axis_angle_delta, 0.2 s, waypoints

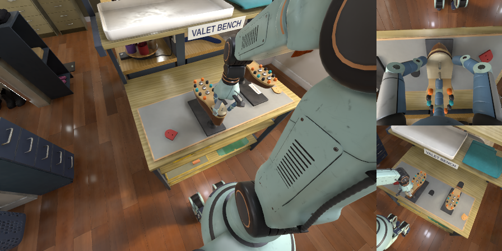R 335 -114 194, 0 1 -100, 53 85 1, 59, tips 0 -36 147, 33 19 147, -33 19 147. Base. Camera 37 181 661, 49 -22 -84, -41 -91 0

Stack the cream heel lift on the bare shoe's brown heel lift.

position: 0.0 0.0 0.0; gripper: 6.7; thumb: 0.0 -0.5 0.0; index: 0.3 0.2 0.0; middle: -0.3 0.1 0.0
base: 0.0 0.0 0.0
